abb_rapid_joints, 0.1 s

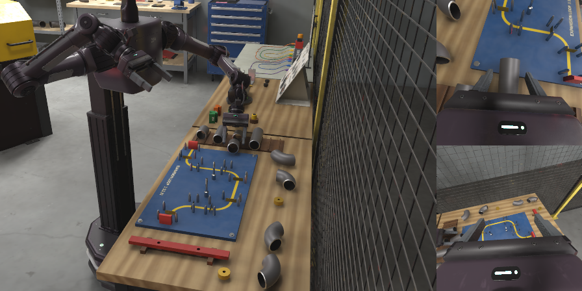R joints 111 110 -62 144 -74 1 -55, 417 -357 407, 86 2 -51, 4 -100 2, 110. L joints 53 48 -71 99 -46 -3 -125, 510 56 43, 22 -63 -74, -94 -34 0, 71. Torso joints 744. Base. Camera 1119 -1397 818, -38 81 -45, 90 44 2
T_ROB_R: MoveAbsJ [111.0,109.6,-62.3,144.0,-73.9,0.8,-54.7], vmax, fine, tool0;
T_ROB_R: g_MoveTo 110.0;
T_ROB_L: MoveAbsJ [53.0,48.3,-70.9,99.3,-46.2,-3.2,-124.5], vmax, fine, tool0;
T_ROB_L: g_MoveTo 71.2;
Set_torso [743.7];
Set_base [0.0,0.0,0.0];

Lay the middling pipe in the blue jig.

T_ROB_L: MoveAbsJ [51.6,47.7,-71.7,97.9,-44.3,-3.4,-126.1], vmax, fine, tool0;
T_ROB_L: g_MoveTo 31.2;
